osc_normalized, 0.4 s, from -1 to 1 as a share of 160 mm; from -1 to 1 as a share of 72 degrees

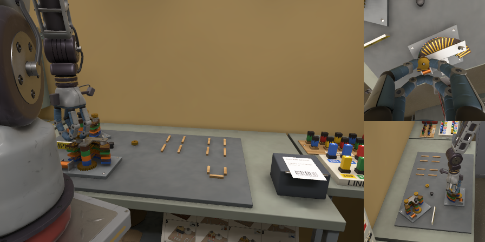R 600 265 114, -2 -1 -100, -11 -99 1, 17, tips 19 -18 146, 18 16 146, -18 5 142, -18 -5 143. Base. Camera 84 -312 388, 87 38 -31, 40 -92 1

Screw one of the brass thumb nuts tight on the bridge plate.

[0.001, 0.012, 0.000, -0.006, 0.001, -0.076, 0.96, 0.000, 0.000, 0.000, -0.006, 0.000, 0.000, 0.000, 0.000, 0.000, 0.000, 0.000, 0.000, 0.000, 0.000, 0.000]
